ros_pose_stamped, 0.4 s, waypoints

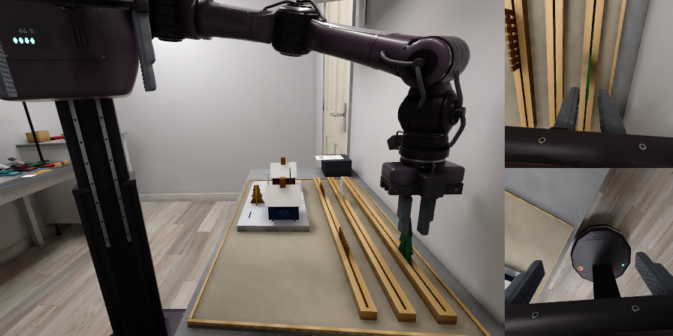R 439 69 378, 0 0 -100, 0 -100 0, 110. L 506 536 102, 0 0 -100, 56 83 0, 22. Base. Camera 739 104 349, -87 41 -27, 45 89 -7
right_pose: {position: {x: 0.4385, y: 0.0690, z: 0.3780}, orientation: {x: 1.000, y: 0.000, z: -0.001, w: 0.001}}
right_gripper: {position: 0.1100}
left_pose: {position: {x: 0.5061, y: 0.5357, z: 0.1023}, orientation: {x: -0.293, y: -0.956, z: -0.001, w: 0.002}}
left_gripper: {position: 0.0224}
base: {forward: 0.0000, left: 0.0000, turn_left: 0.000}

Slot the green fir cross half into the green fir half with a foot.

right_pose: {position: {x: 0.4384, y: 0.0691, z: 0.3780}, orientation: {x: 1.000, y: 0.000, z: 0.000, w: 0.001}}
left_pose: {position: {x: 0.5062, y: 0.5357, z: 0.1023}, orientation: {x: -0.293, y: -0.956, z: -0.002, w: 0.001}}
left_gripper: {position: 0.0004}
